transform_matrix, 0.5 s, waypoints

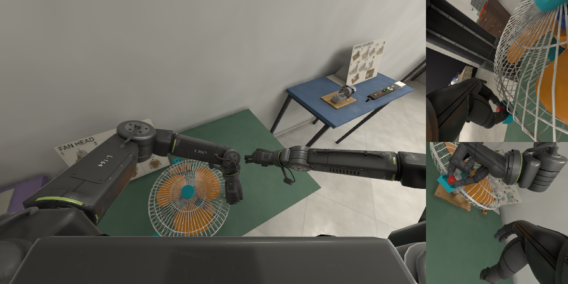R 423 -190 212, 32 2 -95, 24 97 10, 61, tips 13 3 105, 20 76 106, 6 76 105, -8 34 55, -18 33 50. L 277 -84 180, -3 -29 -96, 100 -9 0, 2, tips 11 -29 104, 15 -49 105, 6 -38 52, -9 -37 47, -19 -36 43. Base. Head 0 54. Camera 126 -1 789, 58 0 -81, 0 -100 0
right matrix: -0.917 0.240 0.320 0.423 0.259 0.966 0.017 -0.190 -0.305 0.098 -0.947 0.212; gripper: 0.061; thumb: 0.013 0.003 0.105; index: 0.020 0.076 0.106; middle: 0.006 0.076 0.105; ring: -0.008 0.034 0.055; little: -0.018 0.033 0.050
left matrix: 0.081 0.996 -0.027 0.277 0.955 -0.085 -0.285 -0.084 -0.287 -0.002 -0.958 0.180; gripper: 0.002; thumb: 0.011 -0.029 0.104; index: 0.015 -0.049 0.105; middle: 0.006 -0.038 0.052; ring: -0.009 -0.037 0.047; little: -0.019 -0.036 0.043
base: 0.000 0.000 0.000
head: 0.001 0.949

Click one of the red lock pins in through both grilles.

right matrix: -0.917 0.240 0.320 0.423 0.259 0.966 0.017 -0.191 -0.305 0.098 -0.947 0.212; index: 0.020 0.076 0.105
left matrix: -0.018 1.000 0.020 0.301 0.963 0.023 -0.267 -0.076 -0.268 0.014 -0.963 0.230; gripper: 0.010; thumb: 0.013 -0.022 0.104; index: 0.020 -0.057 0.105; middle: 0.006 -0.037 0.055; ring: -0.008 -0.035 0.049; little: -0.018 -0.035 0.045
head: 0.004 0.950
